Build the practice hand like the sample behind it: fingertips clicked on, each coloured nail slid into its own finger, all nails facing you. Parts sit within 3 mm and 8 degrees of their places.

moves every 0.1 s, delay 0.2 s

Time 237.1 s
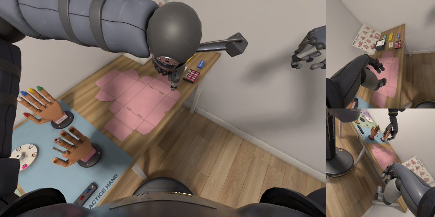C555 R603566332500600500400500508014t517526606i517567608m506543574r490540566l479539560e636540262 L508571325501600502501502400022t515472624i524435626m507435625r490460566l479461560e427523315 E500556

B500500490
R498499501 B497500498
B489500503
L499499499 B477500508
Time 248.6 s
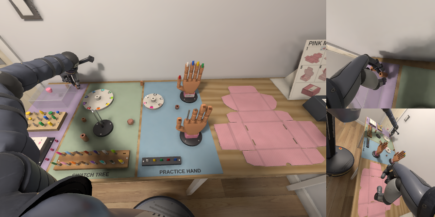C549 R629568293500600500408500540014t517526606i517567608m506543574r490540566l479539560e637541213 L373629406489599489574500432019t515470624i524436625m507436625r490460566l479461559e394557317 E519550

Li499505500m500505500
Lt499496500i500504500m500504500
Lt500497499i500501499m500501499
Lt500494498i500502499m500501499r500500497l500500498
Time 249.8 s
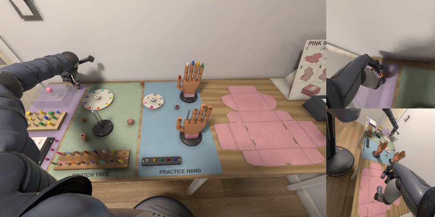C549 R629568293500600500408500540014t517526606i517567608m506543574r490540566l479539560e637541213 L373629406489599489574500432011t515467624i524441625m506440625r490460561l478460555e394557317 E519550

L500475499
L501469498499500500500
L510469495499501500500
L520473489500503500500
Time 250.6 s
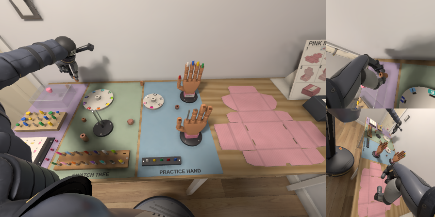C549 R629568293500600500408500540014t517526606i517567608m506543574r490540566l479539560e637541213 L384610400489599489570500428011t515467624i524441625m506440625r490459559l479460554e387551310 E519550

L555488471499508499500
L555487471499508499500
L555487470499508500500e502495502
L556487470499509500500e506493507
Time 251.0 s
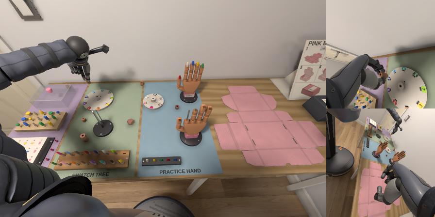C549 R629568293500600500408500540014t517526606i517567608m506543574r490540566l479539560e637541213 L408604387487599491560501420011t515467624i524441625m506440625r490459559l479460554e383549305 E519550

L556488470499509499500e510492511
L556488470499508499500e512494514
L556488471499508499500e518493519
L556488471499508500500
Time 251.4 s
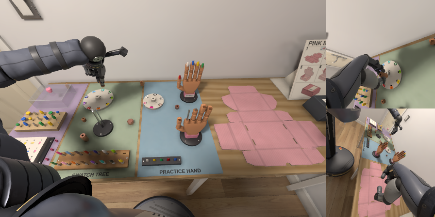C549 R629568293500600500408500540014t517526606i517567608m506543574r490540566l479539560e637541213 L432598375486599493550501413011t515467624i524441625m506440625r490459559l479460554e385546307 E519550

L556487470499508500500
L556488470499509500500
L555488470499509500500e535489526
L555487470499508499500t500494499i500502500e541481525
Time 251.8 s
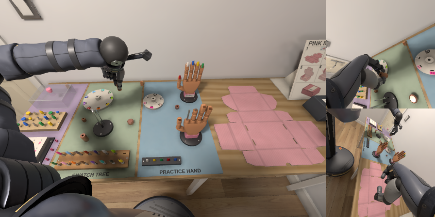C549 R629568293500600500408500540014t517526606i517567608m506543574r490540566l479539560e637541213 L456592362485599495539501408011t515467624i524441625m506440625r490459559l479460554e393543316 E519550

L555487471499508499500e546467521
L555487471499509500500e550453514
L554486470500508500500e554451508
L554486470500508500500e555462505
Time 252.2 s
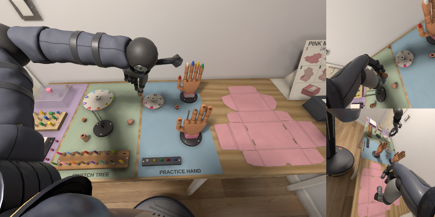C549 R629568293500600500408500540014t517526606i517567608m506543574r490540566l479539560e638541213 L480587349485599496526500404011t515466624i524441626m506440625r490459559l479460554e411535327 E519550

L554487471499508499500e557467500
L553487471499508499500e555474498
L550488473500508500500e551483497
L546490475500507500500
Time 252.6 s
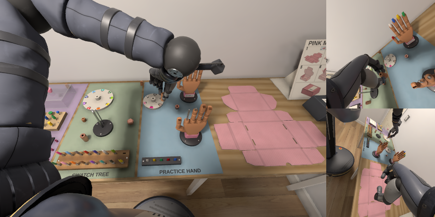C549 R629568293500600500408500540014t517526606i517567608m506543574r490540566l479539560e637541213 L504581337484599498515500401011t515466624i524441626m506440625r490459559l479460554e435517329 E519550

L534493482500505499500
L521497488500503499500
L509502495500502499500i499503499
L502506499
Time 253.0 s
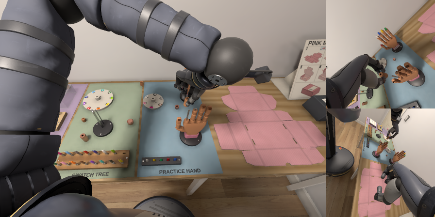C549 R629568293500600500408500540014t517526606i517567608m506543574r490540566l479539560e637541214 L521577327484599500506501400011t515466624i524441626m506440625r490459559l479460554e454511328 E519550

L499506500
L500504500
hold
hold
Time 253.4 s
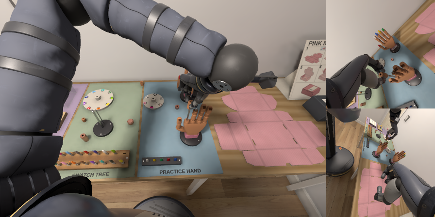C549 R629568293500600500408500540014t517526606i517567608m506543574r490540566l479539560e637541213 L523579326485599500504500400011t515466624i524441626m506440625r490459559l479460554e458512328 E519550

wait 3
L499503500501500499500
L499506500503500497500
L500509500
L500511500
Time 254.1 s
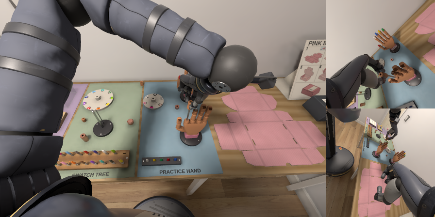C549 R629568293500600500408500540014t517526606i517567608m506543574r490540566l479539560e637541213 L523580326485599500504501400011t515466624i524441626m506440625r490459559l479460554e457513328 E519550

L500517500
L500522500
L500524500e507509503
L499524500
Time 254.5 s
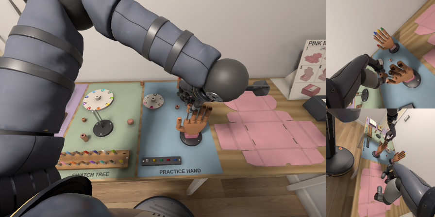C549 R629568293500600500408500540014t517526606i517567608m506543574r490540566l479539560e637541213 L523585327487599502504503400011t515466624i524441626m506440625r490459559l479460554e458515330 E519550

L500519499
L500512500
L499506500
L499502500
